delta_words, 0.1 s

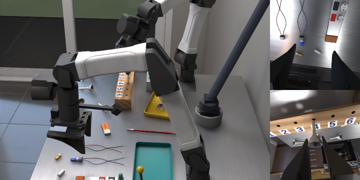R -17 744 1366, -50 87 4, -4 2 -100, 29. L -137 734 909, -3 100 4, -11 3 -99, 75. Camera 851, 1 52 85, 100 -1 0

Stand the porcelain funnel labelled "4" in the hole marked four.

R left 1 down 1 near 1 tipaway 0 close 3 L right 0
